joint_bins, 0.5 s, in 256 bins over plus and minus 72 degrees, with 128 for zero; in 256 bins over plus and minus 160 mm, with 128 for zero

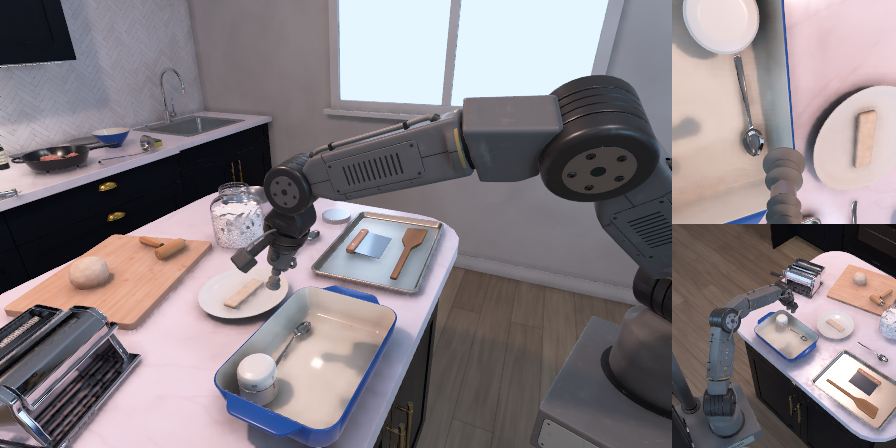R joints -61 42 -40 77 26 53 84, 569 351 164, 29 9 -95, 85 42 30, 40. Torso joints 537. Base. Camera 103 678 542, 63 -65 -43, -72 -69 -2

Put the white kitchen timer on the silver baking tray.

127 138 139 122 136 127 131 255 128 128 128 128
